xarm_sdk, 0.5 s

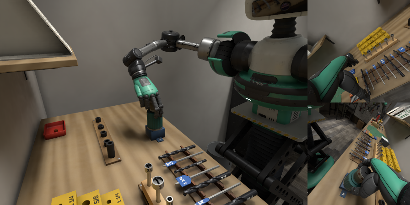R 441 -187 969, -13 0 -99, 5 100 0, 53, tips 15 13 125, 24 81 126, 6 80 125, -10 41 57, -21 41 52. L 392 324 1103, 0 0 -100, -100 0 0, 96, tips 15 12 123, 21 -106 124, 4 -106 125, -13 -107 122, -28 -104 102. Base. Camera 711 364 1247, -41 -84 -37, -89 45 -2
right.set_servo_cartesian([440.8, -187.4, 969.2, -179.7, -7.4, 177.4])
right.set_gripper_position(468)
right.move_thumb(14.6, 12.7, 124.6)
right.move_index(24.3, 81.1, 125.5)
right.move_middle(6.4, 80.2, 125.4)
right.move_ring(-9.6, 41.3, 57.3)
right.move_little(-21.5, 40.9, 51.8)
left.set_servo_cartesian([391.6, 324.2, 1102.8, 180.0, 0.0, -90.0])
left.set_gripper_position(850)
left.move_thumb(15.0, 12.0, 123.1)
left.move_index(21.1, -105.7, 124.2)
left.move_middle(4.0, -106.2, 125.3)
left.move_ring(-12.6, -106.9, 121.5)
left.move_little(-28.2, -104.4, 102.2)
base.move(0.0, 0.0, 0.0)

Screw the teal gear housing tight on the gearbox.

right.set_servo_cartesian([438.4, -186.5, 968.7, -179.5, -7.3, 121.5])
right.set_gripper_position(341)
right.move_thumb(18.2, 40.6, 118.6)
right.move_index(22.4, 66.2, 123.5)
right.move_middle(5.6, 66.4, 122.4)
right.move_ring(-10.3, 43.2, 55.4)
right.move_little(-21.5, 41.9, 50.9)
left.set_servo_cartesian([391.5, 324.5, 1102.7, 180.0, 0.0, -90.0])
base.move(0.1, 0.1, 0.0)
